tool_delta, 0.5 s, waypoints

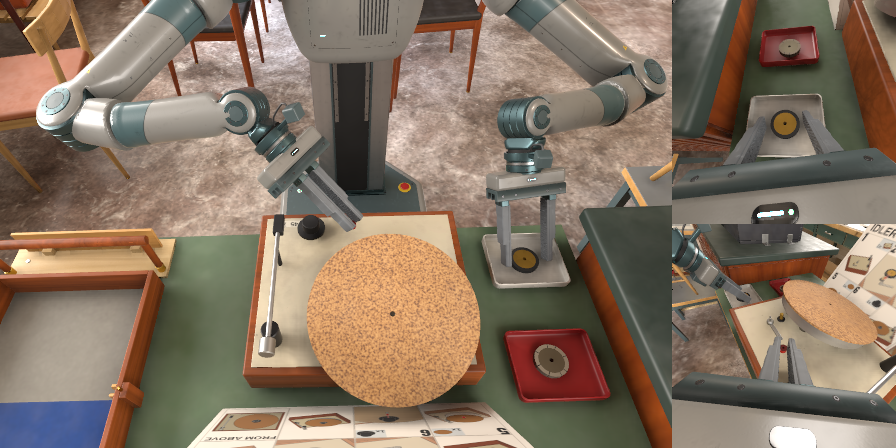R 5 607 459, 67 57 -47, -57 0 -82, 13. L 339 712 442, 9 77 -64, -99 0 -14, 68. Base. Camera 1514, -3 80 60, 100 4 0

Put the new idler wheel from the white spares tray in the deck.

R500500500500500500487 L509500488500500500474 B500500500
